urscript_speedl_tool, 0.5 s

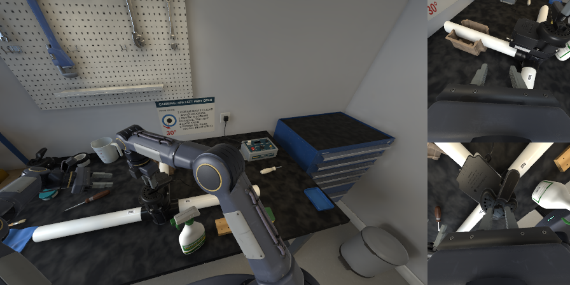R -256 496 381, 0 100 -1, 87 -1 -50, 26. L -482 555 443, 70 57 44, 53 0 -85, 50. Base. Camera 745, 0 61 80, 100 0 0

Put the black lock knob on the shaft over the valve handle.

speedl(in_tool([-0.001, 0.000, 0.006, 0.00, 0.00, 0.00]), a=5) # right
rq_move(255) # right
speedl(in_tool([0.000, 0.000, 0.000, 0.00, 0.00, 0.00]), a=5) # left
rq_move(139) # left
set_base([0.000, 0.000, 0.000])
